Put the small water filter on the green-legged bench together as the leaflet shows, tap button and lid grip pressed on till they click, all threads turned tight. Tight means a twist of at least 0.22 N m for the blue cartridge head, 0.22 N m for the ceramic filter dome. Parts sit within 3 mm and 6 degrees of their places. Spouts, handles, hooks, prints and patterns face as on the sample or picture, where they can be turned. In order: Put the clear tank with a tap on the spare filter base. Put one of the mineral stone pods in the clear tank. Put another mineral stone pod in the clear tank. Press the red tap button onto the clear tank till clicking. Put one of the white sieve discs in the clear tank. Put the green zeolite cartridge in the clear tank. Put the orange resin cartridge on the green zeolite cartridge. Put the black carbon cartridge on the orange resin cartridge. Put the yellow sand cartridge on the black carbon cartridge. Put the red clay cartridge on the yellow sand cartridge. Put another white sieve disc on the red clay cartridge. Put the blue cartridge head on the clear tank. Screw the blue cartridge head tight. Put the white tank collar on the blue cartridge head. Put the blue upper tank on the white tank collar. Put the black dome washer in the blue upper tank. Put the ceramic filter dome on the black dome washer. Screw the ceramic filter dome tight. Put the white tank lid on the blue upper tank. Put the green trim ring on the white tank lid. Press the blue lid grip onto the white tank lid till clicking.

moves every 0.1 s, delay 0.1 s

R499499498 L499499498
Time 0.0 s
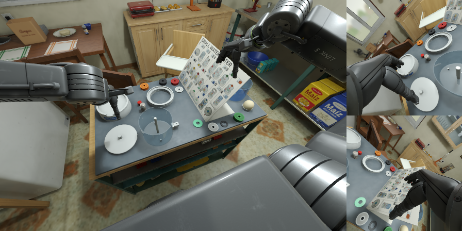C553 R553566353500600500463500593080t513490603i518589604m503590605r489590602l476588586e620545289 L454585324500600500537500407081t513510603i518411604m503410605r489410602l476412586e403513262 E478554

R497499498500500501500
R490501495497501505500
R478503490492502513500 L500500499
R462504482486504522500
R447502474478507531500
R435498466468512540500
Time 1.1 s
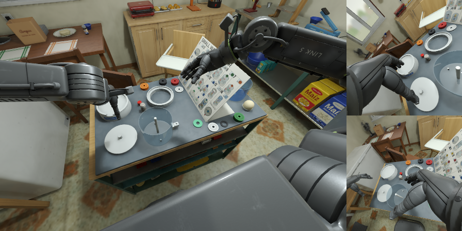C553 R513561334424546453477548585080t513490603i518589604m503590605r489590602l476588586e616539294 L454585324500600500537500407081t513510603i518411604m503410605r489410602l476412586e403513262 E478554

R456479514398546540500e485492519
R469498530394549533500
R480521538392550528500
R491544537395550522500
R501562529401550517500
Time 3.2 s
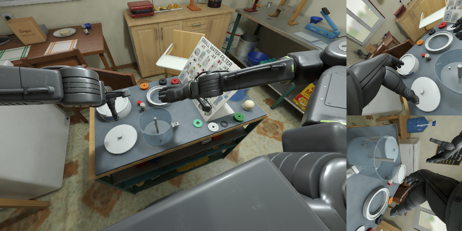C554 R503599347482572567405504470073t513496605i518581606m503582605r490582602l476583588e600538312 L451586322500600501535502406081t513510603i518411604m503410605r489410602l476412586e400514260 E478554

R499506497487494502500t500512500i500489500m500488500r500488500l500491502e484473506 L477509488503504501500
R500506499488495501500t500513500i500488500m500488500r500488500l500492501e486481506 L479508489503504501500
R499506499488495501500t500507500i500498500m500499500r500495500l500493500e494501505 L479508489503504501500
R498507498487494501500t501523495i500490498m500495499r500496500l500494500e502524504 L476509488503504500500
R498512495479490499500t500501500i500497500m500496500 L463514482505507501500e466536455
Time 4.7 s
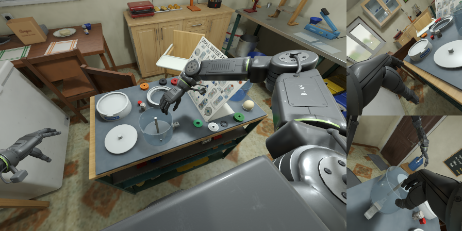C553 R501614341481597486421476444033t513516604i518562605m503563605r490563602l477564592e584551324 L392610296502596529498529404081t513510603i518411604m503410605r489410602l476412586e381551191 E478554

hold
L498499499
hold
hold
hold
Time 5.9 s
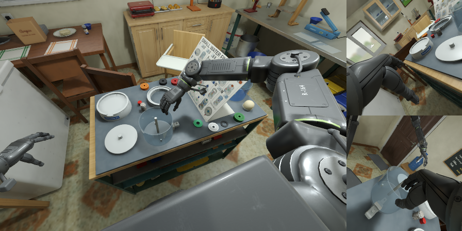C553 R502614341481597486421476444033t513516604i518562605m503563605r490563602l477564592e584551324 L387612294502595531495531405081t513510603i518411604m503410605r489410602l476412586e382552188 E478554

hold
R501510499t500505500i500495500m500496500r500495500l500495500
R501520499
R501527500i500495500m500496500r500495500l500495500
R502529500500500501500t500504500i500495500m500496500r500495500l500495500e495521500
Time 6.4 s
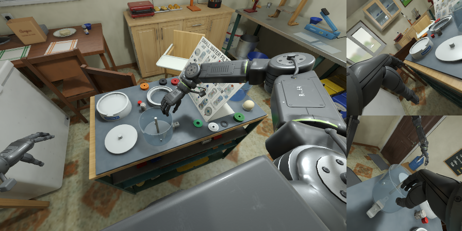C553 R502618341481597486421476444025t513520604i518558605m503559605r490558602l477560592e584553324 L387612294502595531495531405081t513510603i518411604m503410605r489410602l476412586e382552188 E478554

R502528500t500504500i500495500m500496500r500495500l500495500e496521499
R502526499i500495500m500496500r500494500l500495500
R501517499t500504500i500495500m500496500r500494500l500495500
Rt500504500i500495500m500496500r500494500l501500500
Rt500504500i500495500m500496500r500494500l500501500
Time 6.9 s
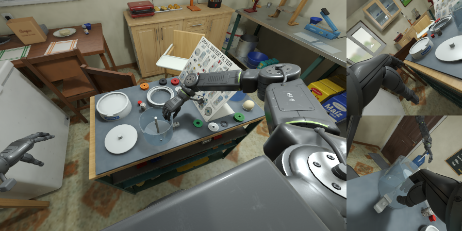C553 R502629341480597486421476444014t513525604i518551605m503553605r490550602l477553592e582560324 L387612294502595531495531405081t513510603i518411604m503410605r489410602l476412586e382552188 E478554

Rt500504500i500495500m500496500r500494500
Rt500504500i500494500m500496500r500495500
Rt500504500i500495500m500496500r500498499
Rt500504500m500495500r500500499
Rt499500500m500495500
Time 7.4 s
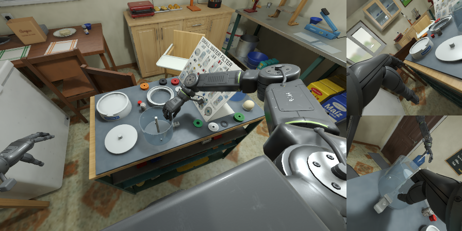C553 R502629341480597486421476444003t513530605i518544606m503547605r489544602l477555592e582561324 L387612294502595531495531405081t513510603i518411604m503410605r489410602l476412586e382552188 E478554

Rm500495500
Rt501512496i499492497m500499499r500499500l500499500
Rt503523490i499486494m500498497r500498499
Rt504531484i498483491m500496496r501496499l500498500
Rt504529485i498483492
Rt503528486r501496498l501498500
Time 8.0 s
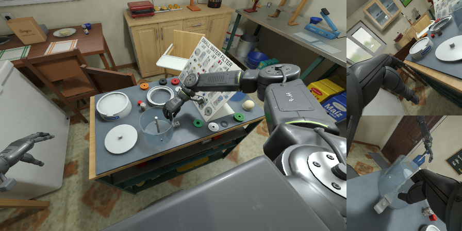C553 R502629341480597486421476444000t513532604i519542606m503543603r489545602l477554592e582561324 L387612294502595531495531405081t513510603i518411604m503410605r489410602l476412586e382552188 E478554

Rm501496498 L501499499
Ri498482491l500498500
hold
hold
R501498499
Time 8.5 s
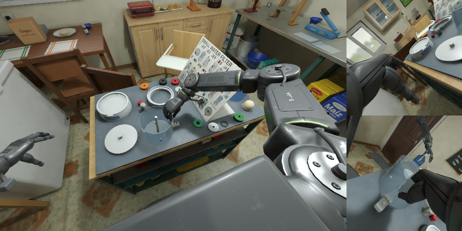C553 R502629341480597486421476444000t513533604i518543606m504542603r490544602l477552592e582561324 L387612294502595531495531405081t513510603i518411604m503410605r489410602l476412586e382552188 E478554

Rr500497499l501498500
hold
hold
hold
Re502512497
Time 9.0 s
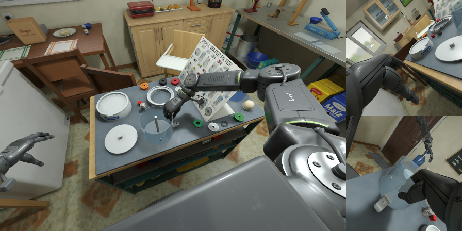C553 R502629341481597486421476444000t513533604i518543606m504542603r490544602l478550592e582560324 L387612294502595531495531405081t513510603i518411604m503410605r489410602l476412586e382552188 E478554

Re504520494
Re505524492
R501499500e503524492
R501492500500502501500e505517493
R501479499500504501500
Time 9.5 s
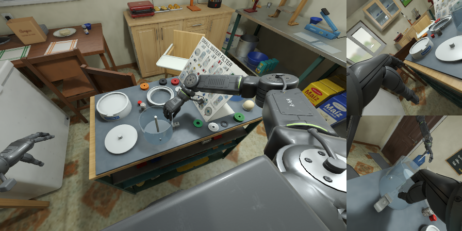C553 R502629341481597486421476444000t513533604i518543606m504542603r490543602l478550592e583568321 L387612294502595531495531405081t513510603i518411604m503410605r489410602l476412586e382552188 E478554

R494469500500509501500t502527486m500497499
R482467502500515500500
R470471503500522500500
R463477505500527500500
R459481505500530501500
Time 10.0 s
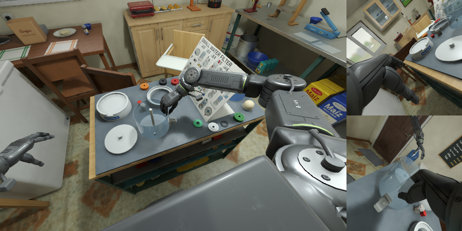C553 R496618342479597490412477458000t513533604i518543606m504542604r490544602l478550592e586566321 L387612294502595531495531405081t513510603i518411604m503410605r489410602l476412586e382552188 E478554

R455482506500531502500e484483511
R451482506500532502500e476474515
R449483507500532502500
R448484506500531502500
R448486505500530502500
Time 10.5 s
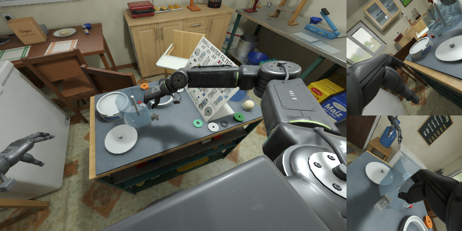C553 R474611346478597501403478507000t513533604i518543606m504542604r490544602l478550592e574555327 L387612294502595531495531405081t513510603i518411604m503410605r489410602l476412586e382552188 E478554

R447487506501531501500
R446488508501532502500
R445489509502533502500
R445491509502533502500
R447494508502532501500
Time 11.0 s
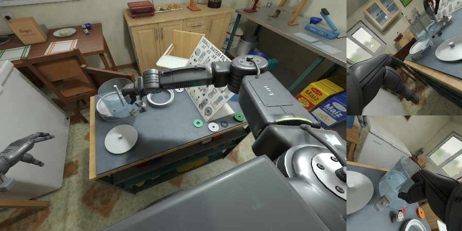C553 R453607350480597510414478546000t513533604i518543606m504542604r490544602l478550592e557558330 L387612294502595531495531405081t513510603i518411604m503410605r489410602l476412586e382552188 E478554

R449496507501532501500e428509489
R453499506501532501500e427506483
R458501505502531500500e430500478
R466505504502527500500e437501475
R474510503502522500500e448503475
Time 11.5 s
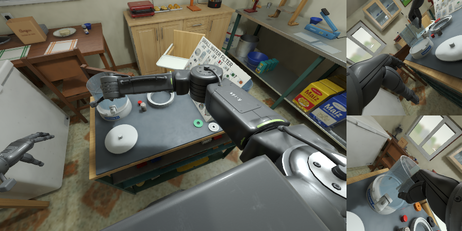C553 R431606354486597518445478581000t513533604i518543606m504542604r490544602l478550592e527562325 L387612294502595531495531405081t513510603i518411604m503410605r489410602l476412586e383552188 E478554

R484512501501515500500
R493508500
hold
R501499500
R502498500502501500500t501526487m500498499r501496498l500499499
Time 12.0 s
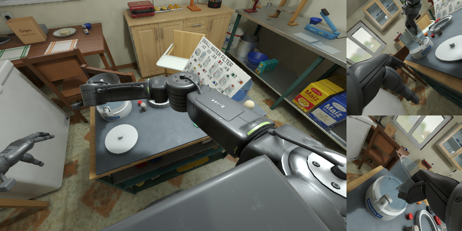C553 R424610355491597521463477590000t513533604i518543606m504542604r490544602l478550592e513563319 L387612294502595531495531405081t513510603i518411604m503410605r489410602l476412586e383552188 E478554

hold
hold
hold
Rr500497499l500501500
hold
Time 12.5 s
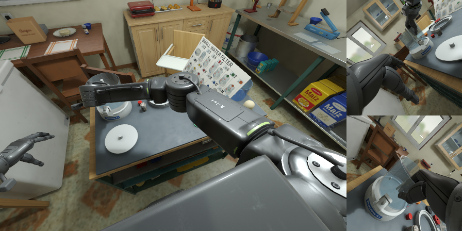C553 R424610355491597522464477590000t513533604i518543606m504542604r490543602l478549591e513563318 L387612294502595531495531405081t513510603i518411604m503410605r489410602l476412586e383552188 E478554

hold
R502499499
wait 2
R502498499
hold
R502498499501500501500
R502500499502500501500r501496498l499500500
R502503498504499501500
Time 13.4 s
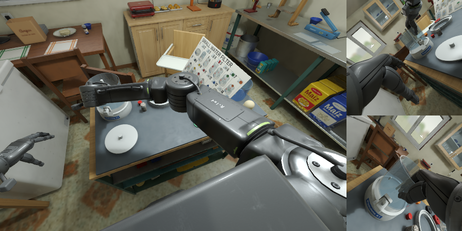C553 R424610355491597522464476590000t513533604i518543606m504542604r490544602l478550591e513564318 L387612294502595531495531405081t513510603i518411604m503410605r489410602l476412586e383552188 E478554

R501506497506499501500
R501508497508499501500
R501507497507499501500
R502505498506499501500
R502502498
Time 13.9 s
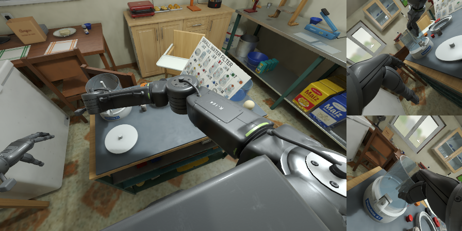C553 R424613355490595529463469587000t513533604i518543606m504542604r490544602l477551591e513566318 L387612294502595531495531405081t513510603i518411604m503410605r489410602l476412586e383552188 E478554

R502500499502500501500
hold
hold
R501499499
R501501499501500500500
R501503499
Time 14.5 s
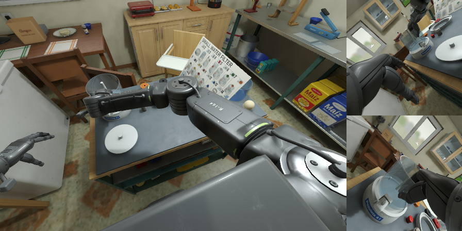C553 R424614354489594532463466587000t513533604i518543606m504542604r490544602l477551591e513567318 L387612294502595531495531405081t513510603i518411604m503410605r489410602l476412586e383552188 E478554

R501504498501501500500m500497498l501500500
R501504496501501500500
R502503495501501500500
R502502494501501500500
R502502495
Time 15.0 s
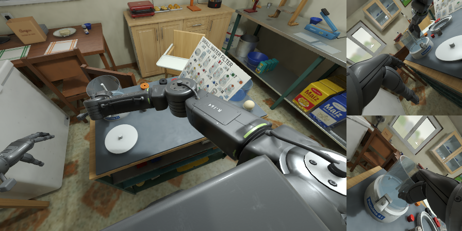C553 R424616354490594533463466587000t513533604i518543606m503542604r490544602l478551591e512568317 L387612294502595531495531405081t513510603i518411604m503410605r489410602l476412586e383552188 E478554

R501503496
R501503499500500500500
R501501500499500500500
R501499501497500500500
R501499502496500499500
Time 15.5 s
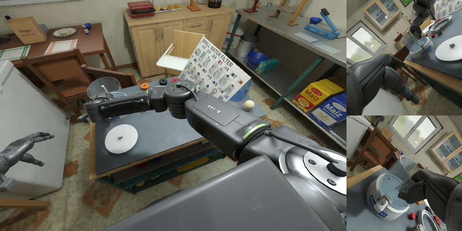C553 R424618353490594532464467587000t513533604i518543606m503542604r490544602l478551591e512569316 L387612294502595531495531405081t513510603i518411604m503410605r489410602l476412586e383552188 E478554

R501499503495500499500
R501499504495500499500
R501499503496500500500m500498499l499501500
R501499502497500500500
hold
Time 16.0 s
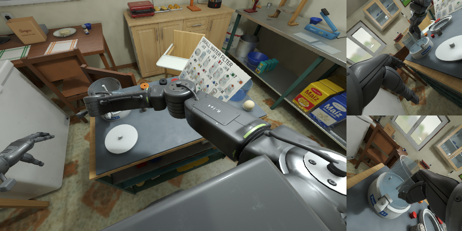C553 R423618354492596525463474589000t513533604i518543606m503542604r490544602l478551591e511568316 L387612294502595531495531405081t513510603i518411604m503410605r489410602l476412586e383552188 E478554

hold
hold
hold
Lr500504501
Li501500500m501500500r500524499l501513505
Li502500500r501551481l504539502
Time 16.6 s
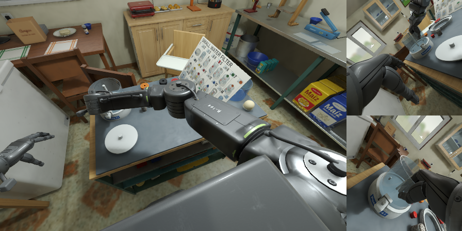C553 R423618354492597523464475590000t513533604i518543606m503542604r490544602l477552591e511568316 L387612294502595531495531405081t513510603i518411604m503410605r489411602l476412586e382552188 E478554

Lm502500500r502550460l506553481
Lr503529457l505540461
Lr501507471l502517465
Lr500500489l501501483
Lr500499497l500499494
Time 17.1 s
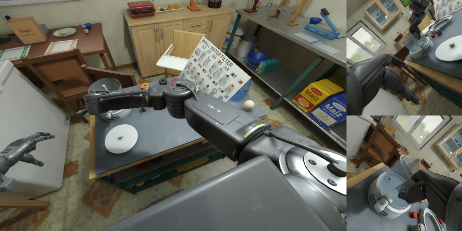C553 R423618354492597523464475590000t513533604i518543606m503543604r490544602l477552591e511568316 L387612294502595531495531405081t513510603i520411604m505410605r491467559l482469556e383552188 E478554

R501500500500500500500t500516494i499489496r500497499 Lt500496501i500507501m500504500r500500499
Rt500503499i500498499m500499500r500499500 Lt500490501i500513501m500510500
Rt500499500i500501500m500501500r500501500l500501500 Lt500489501i500514501m500512500
Rt500499499m500502500r500502500l500502500 Lt500487500i500511500m500512500
Rt500500499i500502499m500503500r500503500l500503500 Lt500490500i500504500m500510500
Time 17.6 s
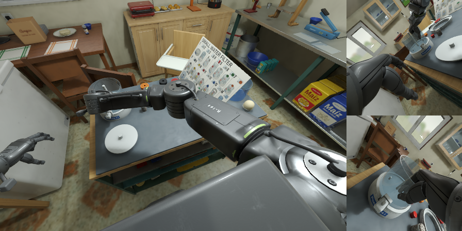C553 R423618355492597523464476590000t513530605i518544606m503542604r490544602l477552591e511568316 L387612294502595531495531405068t513502605i520423606m505419605r491466555l482468551e382552188 E478554

Rt500499499i500505500m500504500r500504500l500503500 Lt500495500i500503500m500505500
R502500499t500494500i500512499m500508501r500508500l500507500 Lt500496500
Rt500489500i500515499m500511501r500510500l500510501 Lt501484499i500509500m500507499r500500499l501499498
R502499499500500500500t500492500i500510499m500510501r500509500l500507501 Lt500498500i500501500m500501500r501500500l501499499
Rt500496501i500504500r500506500l500502500 Lt500503500r500500501
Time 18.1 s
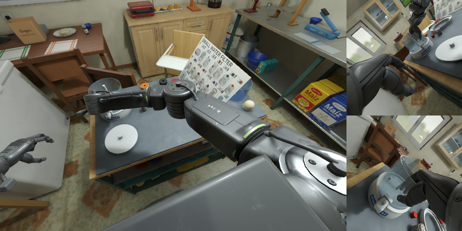C553 R423618355492597523463475590015t513525604i518554605m503551604r490552602l477560592e511568316 L387612294502595531495531405047t513489605i520431606m505429605r491466555l482467550e382552188 E478554

Rl500498500 Lr500500501l500500501
Rl500497500 Lm500499500
hold
hold
R501494499 L505498503
R501482499 L513496511499500500500
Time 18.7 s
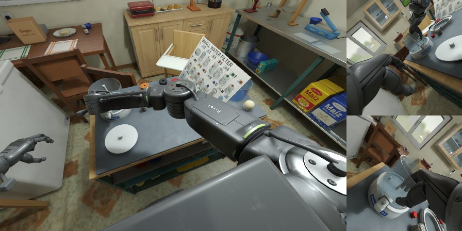C553 R423618355492597523463476590025t513520605i518558605m503557605r490558602l477560592e511568316 L387612294502595531495531405050t513492605i520430606m505429605r492466556l482467550e382552188 E478554

R503466500 L523492522497500500500
R506450500500498500500 L536488535496500501500
R518446500500496500500 L546486546495500501500
R540455501501494501500e545472528 L553485553494499501500
R562470502501493501500e566472532 L557485557494499500500
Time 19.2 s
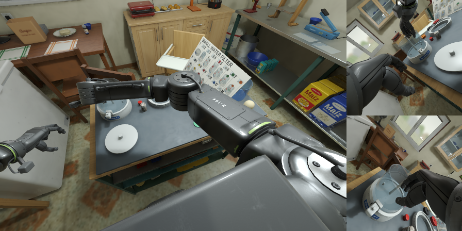C553 R425604355492597523462475589024t513520605i518558605m503557605r490558602l477560592e515562320 L398609305501596527495527404050t513492605i520430606m505429605r492466556l482467550e379549202 E478554

R576484502501493501500e579469529 L560486559493499500500
R582493501500493500500e582478520 L560488559493500500500
R583496500500493500500e585485511 L560489558494500501500
R582497500500493500500e586492502 L559492558494500501500
R582497500500493500500 L559494558494500500500
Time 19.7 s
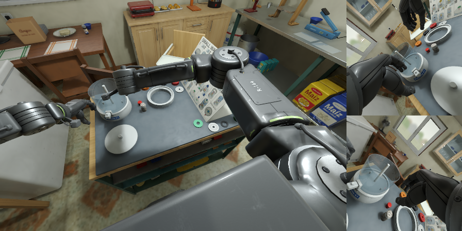C554 R455595355487596524453472584024t513520605i518558605m503557605r490558602l477560592e548551331 L422604330501599516496516401050t513492605i520430606m505429605r492466556l482467550e381542239 E478554

R582497501499493500500 L559495559494500500500
R582497501500493500500 L559497559494500500500e556496570
R582497501500493500500 L557498557494500501500
R582496500500494500500 L552499552495500501500
R581496500500494500500 L544500544496500500500
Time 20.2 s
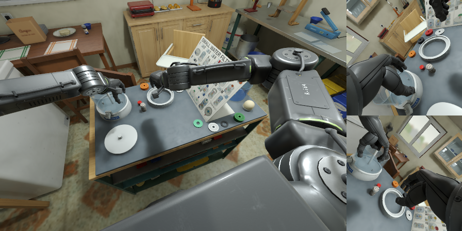C554 R490594356484596524445471578024t513520605i518558605m503557605r490558602l477560592e586550323 L447602356500600505496505400050t513492605i520430606m505429605r492466556l482467550e402538272 E478554

R580496500500493500500 L532500532497500500500
R580496500500493500500 L520501521
R580496501500493501500 L509500510
R577496501501494501500
R569496501501495501500
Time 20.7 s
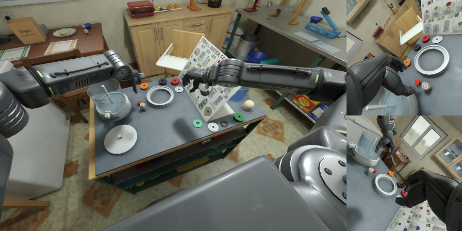C554 R525592356481596522437471572024t513520605i518558605m503557605r490558602l477560592e615549297 L461603369499600500496500400050t513492605i520430606m505429605r492466556l482467550e419542284 E478554

R557497501501496501500
R542497501501496500500
R528498500
R514499499
hold
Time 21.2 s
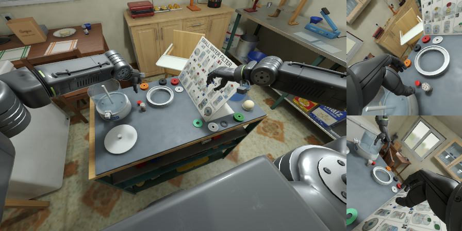C554 R548591357478595522433469567024t513520605i518558605m503557605r490558602l477560592e624549278 L461603370500600500496500400050t513492605i520430606m505429605r492466556l482467550e420542284 E478554

hold
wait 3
L499499499
R497499498 L498499498
hold
L498500498
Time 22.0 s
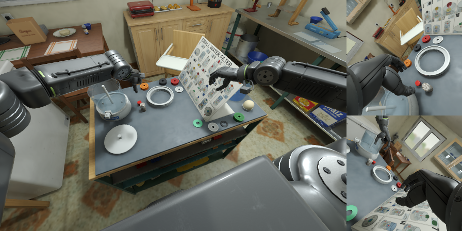C554 R550591357479595522432469567024t513520605i518558605m503557605r490558602l477560592e624548277 L461603370499600500496500400050t513492605i520430606m505429605r492466556l482467550e420542284 E478554

hold
R499499498
hold
hold
R499503498e499506502 L499502498e502501501
R499510499e499513502 L499509498e502508501
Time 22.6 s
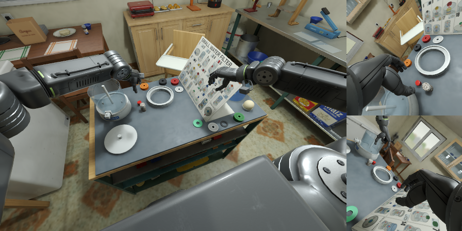C554 R549591357479595522432469567024t513520605i518558605m503557605r490558602l477560592e624548277 L461603370500600500496500400050t513492605i520430606m505429605r492466556l482467550e419542284 E478554

R499519499e499521502 L500518498e502518501
R500526499e499525502 L500526499e502527501
R500531499e499527502 L500532499e502531501
R499531499e499528502 L500531499e502531501
R499528498e499528502 L500528498e502530501
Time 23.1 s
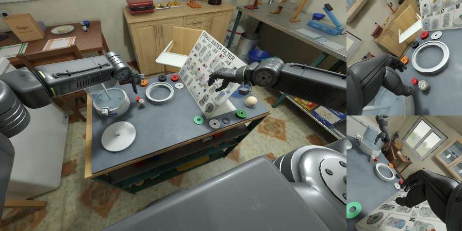C554 R549592357479595522432469567024t513520605i518558605m503557605r490558602l477560592e624548278 L461604370499600500496500400050t513492605i520430606m505429605r492466556l482467550e420541284 E478554

R499526498e500528501 L499526498e501529501
R500521498e500528501 L499522498e501526500
R500514498e500522501 L499514499e501520501
Le501509500
R499501499
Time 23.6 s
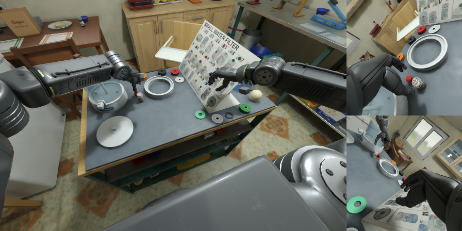C554 R549591357479595522432469567024t513520605i518558605m503557605r490558602l477560592e624548277 L461603370499600500496500400050t513492605i520430606m505429605r492466556l482467550e420541284 E478554

hold
L500500498
hold
hold
L500508498t500495500i500504500m500505500
L500516498500499499500
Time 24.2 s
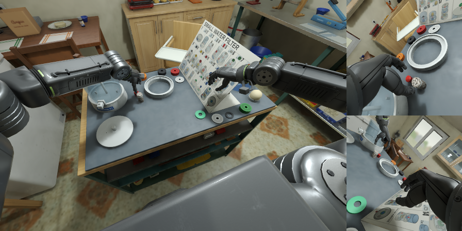C554 R549591357479595522432469567024t513520605i518558605m503557605r490558602l477560592e624549278 L461603370499600500496500400050t513492605i520430606m505429605r492466556l482467550e420542284 E478554

L500524498t500495500i500504500m500505500
L500527498t500496500i500505500m500505500
L500525497t500496500i500505500m500505500
L499520497t500496500i500506500m500505500
L499512498t500496500i500506500m500505500
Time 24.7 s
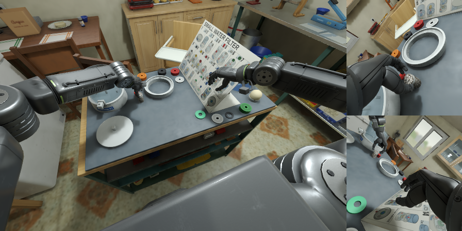C554 R549591357479595522432469567024t513520605i518558605m503557605r490558602l477560592e624549277 L461613370500600500497500400035t513485605i520437606m505438605r492466556l482467550e420547285 E478554

Lt500496500i500506500m500505500
Lt499496500i500506500m500505500
Lt499495500i500506500m500505500
Lt500498499i500502499m500501499
Lt501493499i500503499m500502499r500500499l500500499
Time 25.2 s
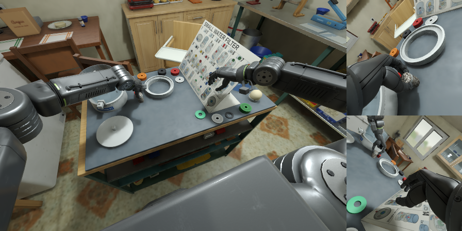C554 R549591357479595522432469567024t513520605i518558605m503557605r490558602l477560592e624549278 L461615370500600500497500400025t512482605i520445606m505443606r492466556l482467550e421549285 E478554

Lt502488497i499505498m500504498r500500497l500500498
Ll501500498
Li499506498m500506498l501500498
Li499507498r500500498l501500498
Lr500500498
